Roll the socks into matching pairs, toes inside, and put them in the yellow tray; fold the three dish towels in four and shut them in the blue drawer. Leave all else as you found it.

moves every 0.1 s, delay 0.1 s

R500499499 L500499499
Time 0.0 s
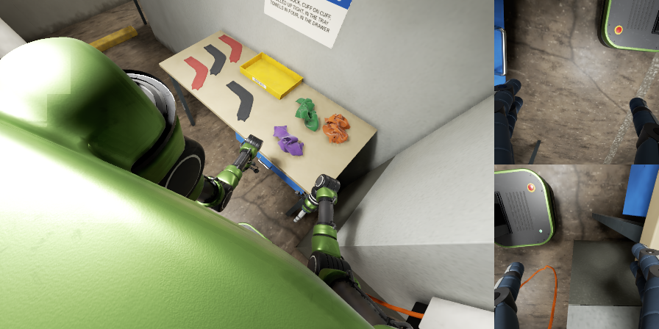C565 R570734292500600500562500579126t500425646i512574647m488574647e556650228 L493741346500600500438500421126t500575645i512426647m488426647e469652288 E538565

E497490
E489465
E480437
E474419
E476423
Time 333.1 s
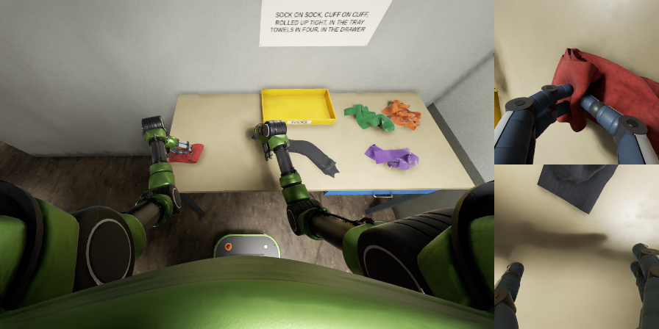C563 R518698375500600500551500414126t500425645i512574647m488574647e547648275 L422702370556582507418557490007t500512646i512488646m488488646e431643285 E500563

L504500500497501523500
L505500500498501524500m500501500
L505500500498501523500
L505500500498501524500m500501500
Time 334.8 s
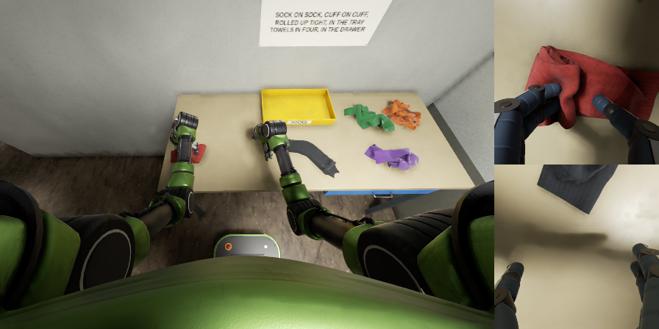C563 R518698375500600500551500414126t500425645i512574647m488574647e547648275 L423703370507600500401507490042t500530646i512470647m488471647e442644285 E500563

L497499499500500502500i500491499m500501500
L497499499500500502500i500496499
L497499498500500502500i500501500
L497499498500500502500i500503501
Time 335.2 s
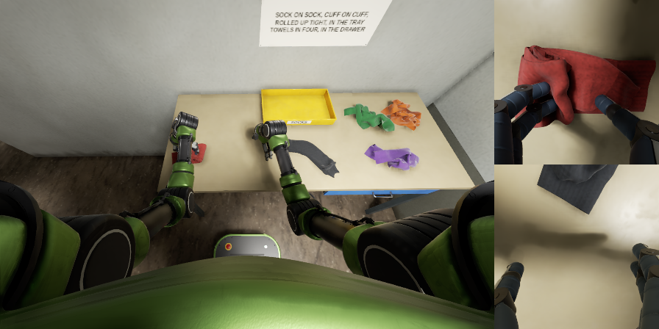C563 R518698375500600500551500414126t500425645i512574647m488574647e547648275 L422703370505600500401505490049t500531646i512461645m488470647e442644285 E500563

L497499498500500502500i500505501
L496499499500500502500i500505501
L496499499500500502500i500506501
L496499499500500502500i500506500
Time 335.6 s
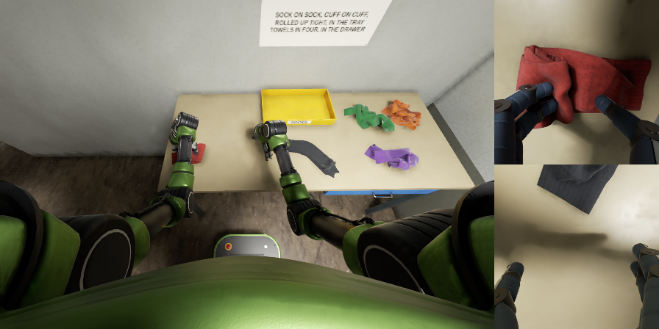C563 R518698375500600500551500414126t500425645i512574647m488574647e547648275 L421703370503600500401503490047t500531646i512465646m488470647e442644285 E500563

L497499499500500502500i500506500
L497499499500500502500i500505500
L497499498500500502500i500504500
hold
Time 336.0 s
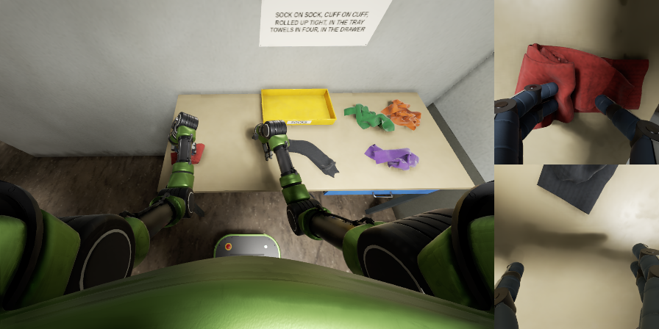C563 R518698375500600500551500414126t500425645i512574647m488574647e547648275 L419703370501600500401501490044t500531646i512470647m488470647e442644285 E500563

hold
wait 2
L500495499i500499500m500499500
L500491499
L500488499
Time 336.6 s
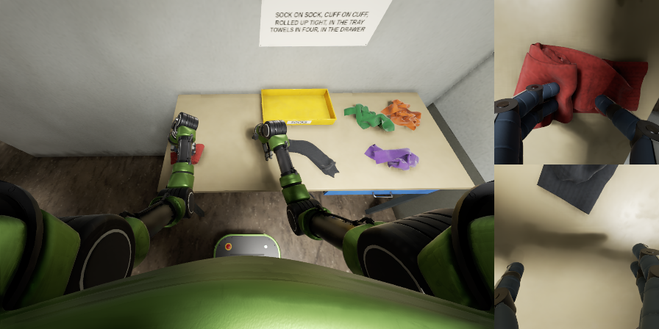C563 R518698375500600500551500414126t500425645i512574647m488574647e547648275 L419703370500600500401500490043t500531646i512471647m488470647e442644285 E500563

L500486499
L500486499i500499500
L500485499
L500486499
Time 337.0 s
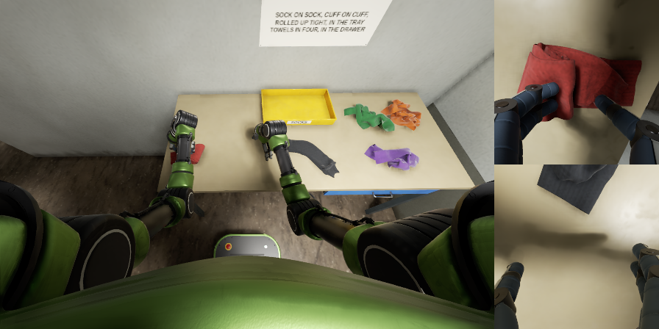C563 R518698375500600500551500414126t500425645i512574647m488574647e547648275 L419699370500600500401500490044t500531646i512470647m488470647e442644285 E500563

L501486499500500501500
L505488500500500502500
L509491500500500503500
L513493501500500504500
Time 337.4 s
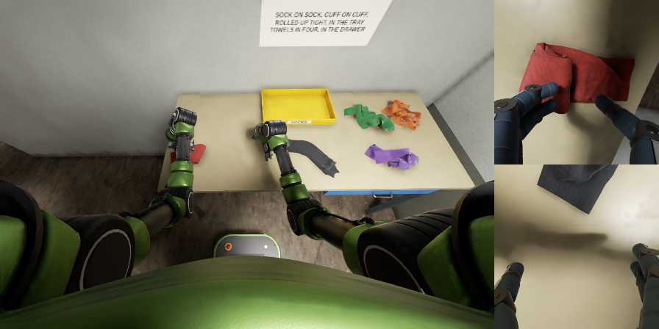C563 R518698375500600500551500414126t500425645i512574647m488574647e547648275 L419695370499600500401499490044t500531646i512470647m488470647e442644285 E500563

L515495501500500505500
L515495501499500505500
L515496501499500505500
L515495501499500505500
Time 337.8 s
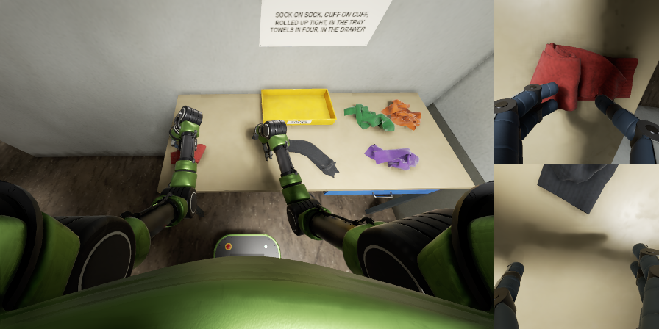C563 R518698375500600500551500414126t500425645i512574647m488574647e547648275 L423693370495600500401495490044t500531646i512470647m488470647e444644286 E500563

L514496500500500505500
L511496500500500504500
hold
hold
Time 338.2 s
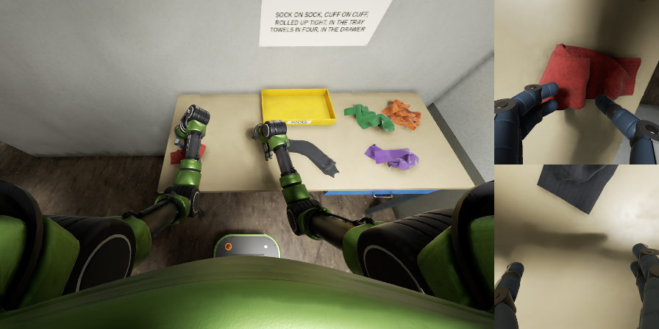C563 R518698375500600500551500414126t500425645i512574647m488574647e547648275 L427692371489599499401489490044t500531646i512470647m488470647e446644287 E500563

hold
hold
L502500499500502500500
L505501499500504500500
L509501500500508500500
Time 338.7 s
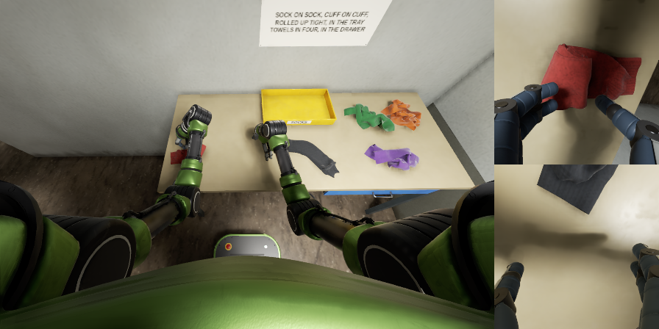C563 R518698375500600500551500414126t500425645i512574647m488574647e547648275 L428692371489599499401488490044t500531646i512470647m488470647e447643287 E500563

L512502500500510501500
L514502501500513501500
L516502501500514501500
L516502501500515500500
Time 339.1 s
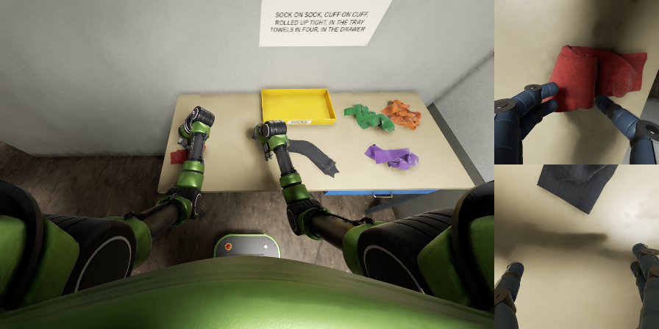C563 R518698375500600500551500414126t500425645i512574647m488574647e547648275 L431693371488599500401488501044t500531646i512470647m488470647e448645285 E500563

L515502501500514500500
L513502500501512500500
L510501501501509501500
L507500500
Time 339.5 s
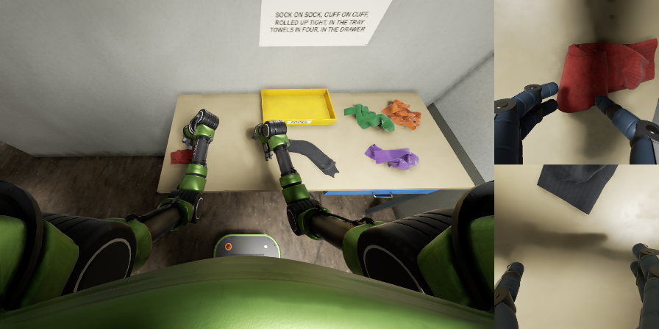C564 R522701375500600500551500414126t500425645i512574647m488574647e551651275 L440696372488599501402488515044t500531646i512470647m488470647e453648283 E500563

L503500500500503500500
hold
hold
hold
